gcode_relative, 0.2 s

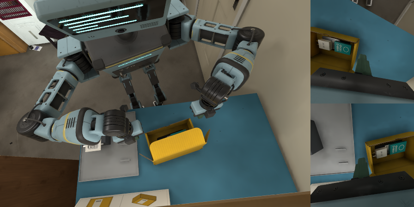R 489 -122 142, 8 11 -99, 4 99 11, 0. L 508 177 141, 7 -9 -99, 6 99 -9, 0. Base. Camera 647 -31 798, -38 6 -92, 36 93 -9

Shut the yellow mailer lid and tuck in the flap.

T1 G91 G1 X29.9 Y-15.4 Z21.8 A1.8 B-2.9 C0.0 S0.0
T2 G91 G1 X30.7 Y12.3 Z21.3 A-2.2 B-2.1 C-0.4 S0.1
